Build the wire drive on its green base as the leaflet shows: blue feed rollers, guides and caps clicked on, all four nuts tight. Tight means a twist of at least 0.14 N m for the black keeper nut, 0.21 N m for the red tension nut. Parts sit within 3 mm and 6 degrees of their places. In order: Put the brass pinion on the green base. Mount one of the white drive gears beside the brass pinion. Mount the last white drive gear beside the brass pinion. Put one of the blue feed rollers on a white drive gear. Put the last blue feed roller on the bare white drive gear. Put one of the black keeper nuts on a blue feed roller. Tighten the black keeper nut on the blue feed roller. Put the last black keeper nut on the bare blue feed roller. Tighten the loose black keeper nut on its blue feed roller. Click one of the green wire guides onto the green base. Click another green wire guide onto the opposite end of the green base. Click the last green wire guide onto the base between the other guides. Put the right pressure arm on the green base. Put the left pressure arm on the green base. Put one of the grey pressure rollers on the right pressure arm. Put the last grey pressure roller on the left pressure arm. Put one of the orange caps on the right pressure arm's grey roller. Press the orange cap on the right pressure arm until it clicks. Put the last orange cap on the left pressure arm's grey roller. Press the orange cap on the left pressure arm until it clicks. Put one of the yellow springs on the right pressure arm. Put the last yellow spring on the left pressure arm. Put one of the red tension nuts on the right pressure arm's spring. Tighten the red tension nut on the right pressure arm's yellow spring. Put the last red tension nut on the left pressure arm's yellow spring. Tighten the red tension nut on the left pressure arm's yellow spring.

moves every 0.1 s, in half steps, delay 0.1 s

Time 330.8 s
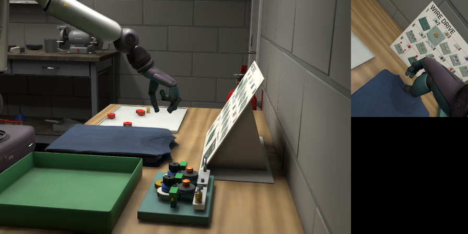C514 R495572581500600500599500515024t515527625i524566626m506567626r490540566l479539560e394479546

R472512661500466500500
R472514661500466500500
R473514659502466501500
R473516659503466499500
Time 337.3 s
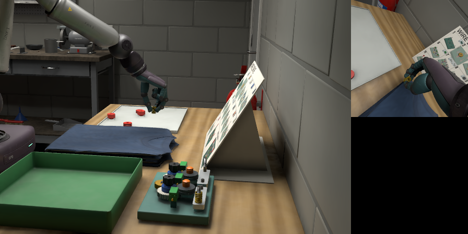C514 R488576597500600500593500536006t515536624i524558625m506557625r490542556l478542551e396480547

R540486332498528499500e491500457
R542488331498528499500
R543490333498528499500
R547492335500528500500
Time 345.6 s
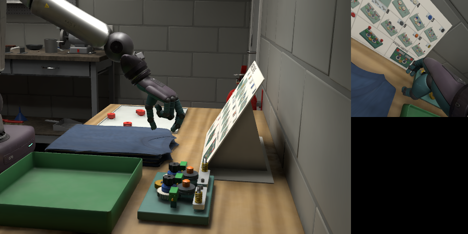C514 R495572531502600501598499481040t515519624i524574626m506574625r490540566l479539559e389478539

R413502641
R417504643501496503500
R421506644
R424508646502498501500
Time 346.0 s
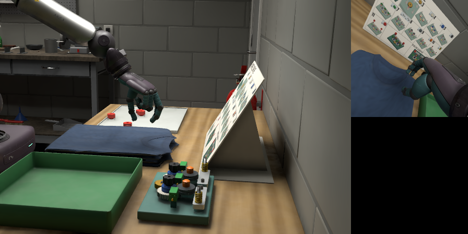C514 R480573555501600500599499483040t515519624i524574626m506574625r490540566l479539559e377476546

R428510647500498500500
R429512650500496500500
R433514652
R437514651
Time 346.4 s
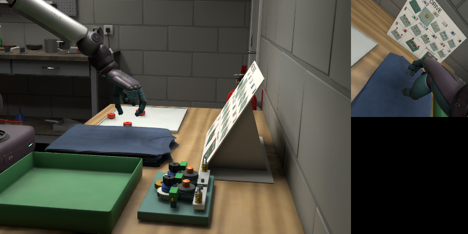C514 R467574580501600500599499485040t515519624i524574626m506574625r490540566l479539559e372475547

R441516653502498501500e559506524
R444518655e571512536
R449520655501496503500
R450520657
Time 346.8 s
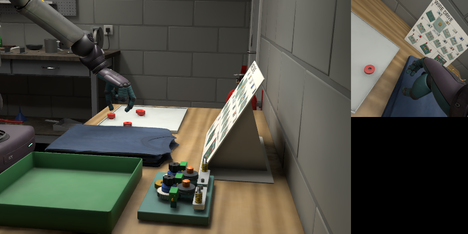C514 R457577606501600500599499486040t515519624i524574626m506574625r490540566l479539559e381476551

R452522656500496500500
R455524655
R462528645500498500500
R466528630
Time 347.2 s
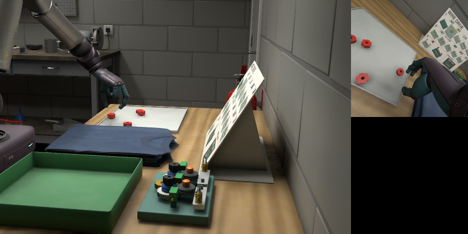C514 R449581633500600500599500488040t515519624i524574626m506574625r490540566l479539559e394481564

R474528607500498500500
R480526585
R487524560
R491522535
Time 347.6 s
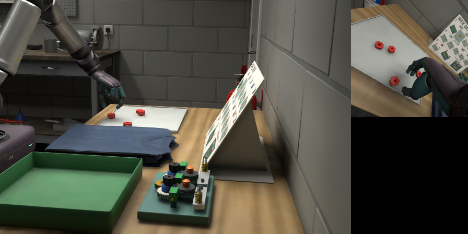C514 R444586653500600499599500489040t515519624i524574626m506574625r490540566l479539559e401489578

R495518517
R498512505
hold
hold
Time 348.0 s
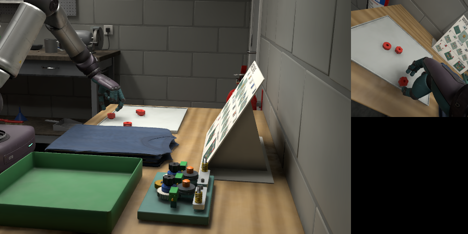C514 R443589657500600499599500489040t515519624i524574626m506574625r490540566l479539559e403492583

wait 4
R499498497
hold
hold
R499510497
R497520497502498501500e514508504
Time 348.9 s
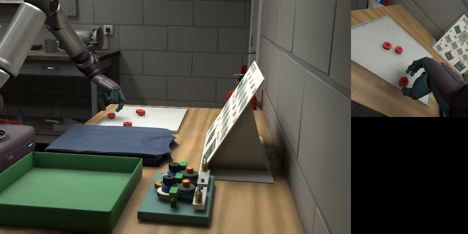C514 R444590657500600500599500489040t515519624i524574626m506574625r490540566l479539559e403492583

R497528497
R499526497
R499522497
R499516497
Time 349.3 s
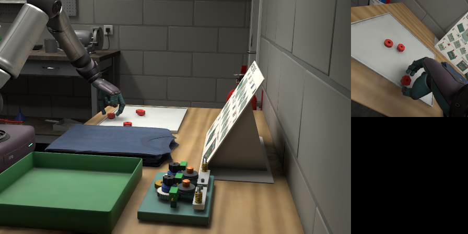C514 R444594657500600500599500490040t515519624i524574626m506574625r490540566l479539559e405493584

hold
hold
hold
Rt500505500i500494500m500495500
hold
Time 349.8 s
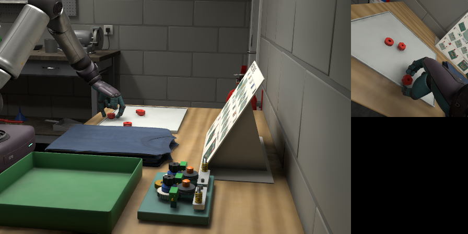C514 R443596657500600500599500490040t515520624i524574626m506574625r490540566l479539559e405494584

Ri500494500m500495500
Rt500504500i500494500m500495500
Rt500504500i500494500m500495500
Ri500494500m500495500
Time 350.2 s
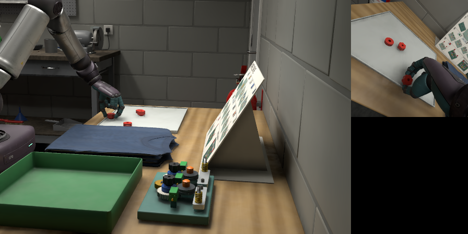C514 R443596657500600500599500490027t515525624i524567626m506567625r490540566l479539559e405494584

Rt500499500i500499499m500495500
Rt500503499i499496499m500499499
Rt501509498i499495498m500498498r500500499l500501499
Rt501515497i499493499m500497498r500500497l501500497
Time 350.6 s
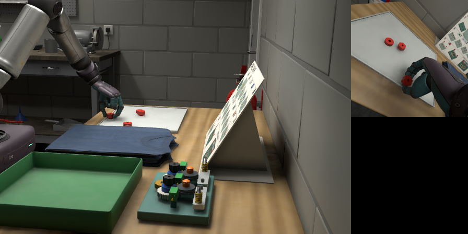C514 R443596657500600500599500490026t515524625i524564626m506564625r490540566l479539559e405494584

Rt501516496i499492498m500495498l501501497
R499490497t501514497r500500497
R501480494r500500497l501501498
R507472475500498500500l500500498
